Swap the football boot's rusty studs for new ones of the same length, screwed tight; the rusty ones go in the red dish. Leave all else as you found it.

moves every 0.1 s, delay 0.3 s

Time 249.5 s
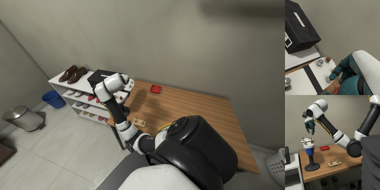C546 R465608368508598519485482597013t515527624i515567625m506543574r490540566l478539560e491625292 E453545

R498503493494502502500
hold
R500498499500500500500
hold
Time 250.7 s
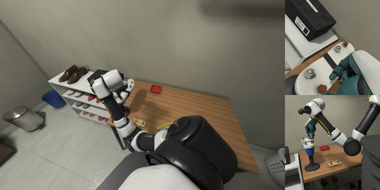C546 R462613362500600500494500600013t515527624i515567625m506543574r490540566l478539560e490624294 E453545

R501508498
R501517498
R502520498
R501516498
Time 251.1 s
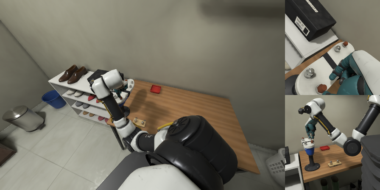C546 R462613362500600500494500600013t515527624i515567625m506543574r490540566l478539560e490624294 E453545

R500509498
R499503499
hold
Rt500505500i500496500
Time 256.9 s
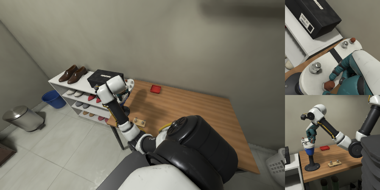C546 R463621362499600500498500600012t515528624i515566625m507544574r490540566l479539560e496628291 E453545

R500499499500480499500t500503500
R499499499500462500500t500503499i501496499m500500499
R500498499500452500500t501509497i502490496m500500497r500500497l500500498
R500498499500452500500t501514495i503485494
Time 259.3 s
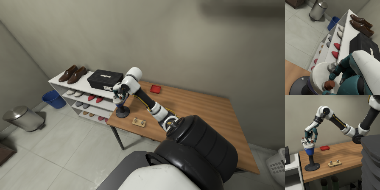C546 R462621362499600500416499554013t516527624i516567625m506543571r490540562l479539556e529624312 E453545

R500499497500546499500r500500502l500500501
R500499497500548498500
R499499498500541498500t499504500i500495500r500500502
R499499498500528498500
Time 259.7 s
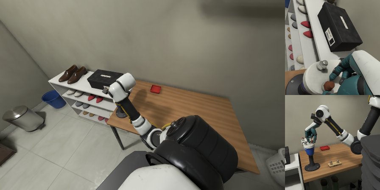C546 R462621362498600500455500589013t515527624i515567625m506543573r491540564l479540559e511629299 E453545

R499498498500513499500t500504500i501494500
R500499498500501499500t500504500i500496500
R500498499500486500500t500501500
R500498499500468500500t501506498i501493497m500500499r500501498
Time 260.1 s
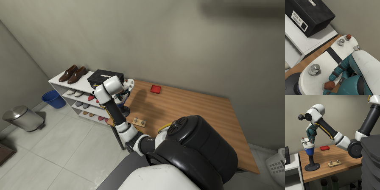C546 R463621362500600500503500600008t515530624i515563626m506543574r491540566l479539559e493627290 E453545

R500499499500456500500t501512496i502487495m500500497r500500497l500500497
R500499499500452500500t501515495i503486495l501500497
R500498499500454500500i502487496m500500497r500500497
R499498499501455500500m500500497r500500497l501501498
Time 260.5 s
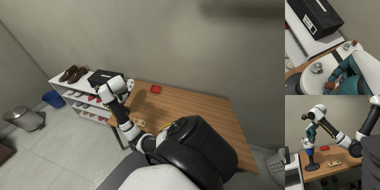C546 R462621362500600500477500597006t516531624i516560625m506543574r491540565l479539559e497628291 E453545

R499498498500455501500t499515496m500500497l500500498
R499498498500454501500m500500497r500500497l500500498
R500498498499452500500t499515495m500500497l500500498
R499498498499447500500m500500497r499500497l500501498
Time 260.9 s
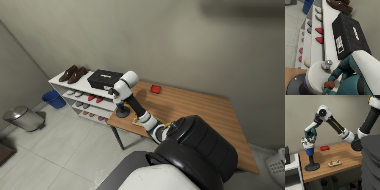C546 R462621362501600501419500558005t517531624i516559625m506544569r491540561l479540555e526625310 E453545

R499498499499443500500
R499498499499441501500t500513496i503486495m500500497r500501498l500501498
R499498499499448501500t500507498i501493498m500500499r500501500l500500499
R499498499499464501500t500500501i499500500m500500501r500500501l500499501
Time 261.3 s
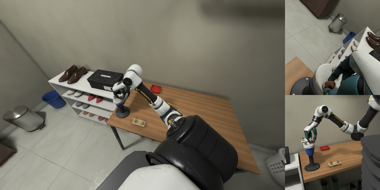C546 R462621362501600500400501492004t515533624i516560625m506544566r490540558l479541553e538613324 E453545

R499498499500493501500t500498500i499502500
R500498499500526500500t499496500i499504500
R501499499500550500500t499497499i500504500
R501498498500559500500i500504500m500500501
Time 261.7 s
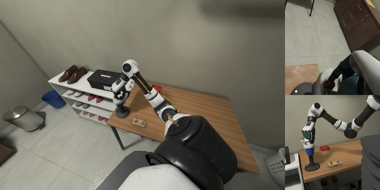C546 R462621361500600500415500447007t516530625i515561625m506544566r490540559l478540553e530610328 E453545

R500498498500558501500t500499500i500503500m500500502r500500503l500500503
R498498498501553501500m500501504r500500504
R498499499501548500500m500501504r500499503l500500503
R498499499500546500500r500500502l500500503
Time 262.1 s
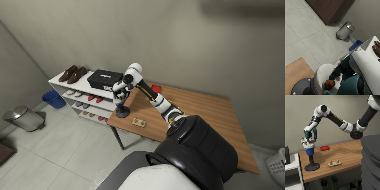C546 R462621362500600499402500518012t515528624i515566625m506544567r490540559l478540554e539616320 E453545

R499499499500545499500t500499500m500500502r500500502
R500499498500544499500m500500502r500500502
R500499498500545498500r500500502l501500501
R500499498500546498500m500500502
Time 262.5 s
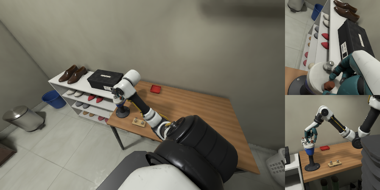C546 R462621362499600500427499568013t515527624i515567625m506545571r490539563l478540557e526625309 E453545

R500499497500542498500t500504500i500495500m500499502r500501502l501499501
R499498497500532499500r500501501
R499499498500521499500i500495500
R500499499500510499500t499503500i500496500
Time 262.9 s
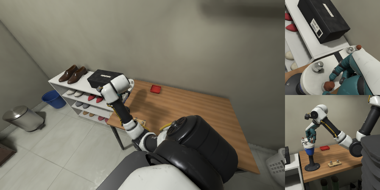C546 R463621362499600500486500599013t515527624i515566625m507544573r490540565l479539559e497628291 E453545

R500499498t499503500
Rt500499500
Rt500505499i501493498m500500499r500500499l500500499
R499498499500497500500t501511497i502487496m500500497r500500497l500500497
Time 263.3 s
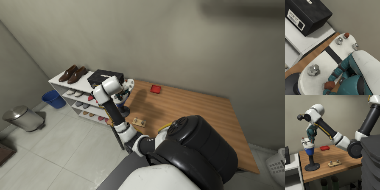C546 R463621362500600500506500600007t515530624i515561626m507544574r490540566l479539559e492627289 E453545

R499499499500480500500t501514495i503485494l501500497
R500499499500461500500t501513496m500500497r500500497
R500498498500453500500t502514496i503485495m500500497r500500497l501501497
R500497499500453500500t502515496m500500497
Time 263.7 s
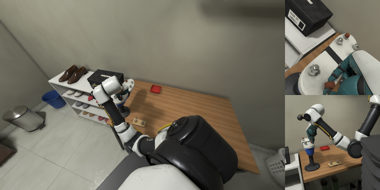C546 R462621362500600500496500600005t515532624i516559625m507544572r490540564l479539557e494627290 E453545

R499498499500455500500m500500497r500500497
R499498498500456500500m500500497r500500497l500500498
R499498498500456501500t500513496i501488496m500500497l500500498
R499499498499456501500t500512497i500489496m500500497r500501497
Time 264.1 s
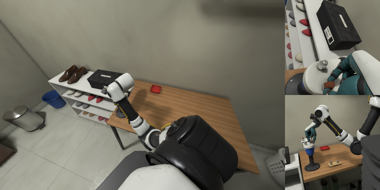C546 R462621362501600500437500578005t516531624i517558625m507544568r490540561l479540554e514628302 E453545

R500499498499452501500t500510498i500491497m500500497l500501499
R500499498499447500500t500508498i501492497m500501498l500501499
R500499499499444500500t500507498i501493498r499501499
R499499499499443501500t500504499i501494498l500501500
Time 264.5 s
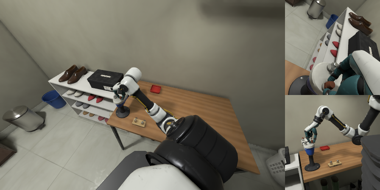C546 R462621362501600501406501535005t516532624i516559626m507544565r491541558l479540552e533621315 E453545

R499498499499452501500t500501500i500497500r500501500l500500501
R499498499499468501500t500499500i500501500m500499500r501499500
R500499499500502500500t500498500i500503500l500499500
R500499499500535500500t499496500i499505500
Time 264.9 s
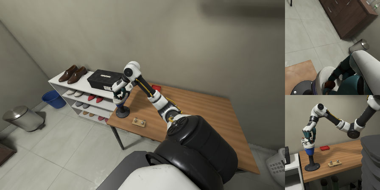C546 R462621361500600500411500455006t516532624i515560626m507545563r490542557l478541552e532610327 E453545

R501499499500554500500t498495500i499506500m500500502r500499502l500500502
R501497498500558501500t499497500m500499507r499500506l500500502
R499497498500555501500r499500506l501499505
R498498499501550500500m499500504r500500504l500500503
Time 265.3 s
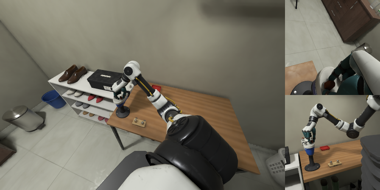C546 R462621362501600500401501483012t516528625i515565626m507544564r491540557l478540552e538612325 E453545

R498499499501548500500m499500502r500500502l500500503
R499499499500546500500m500500502r500500502l500500502
R500499499500545499500m500500502
R500498499500544499500m500500502r500500502
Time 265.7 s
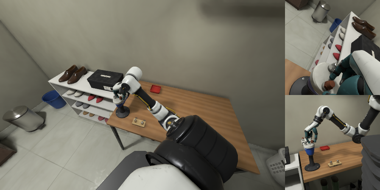C546 R462620362499600500414499551014t515526625i515568626m506543570r490540563l478540557e531623313 E453545

R500499498500545499500m500500502l500500501
R500499498500547499500
R500499498500551498500m500501502
R499498498500551498500t500506500i501493500l501499501
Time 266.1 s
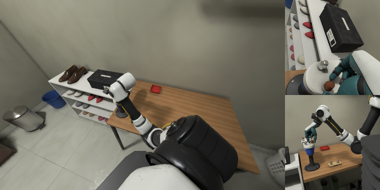C546 R462620362498600500459500591014t515526625i515568626m506542572r490540565l478540558e506629296 E453545

R499498497500538498500
R499498498500521499500i501493500
R500498498500505499500i501496499
R500498499500492500500t500506498i501492497m500500499r500500499l500500499
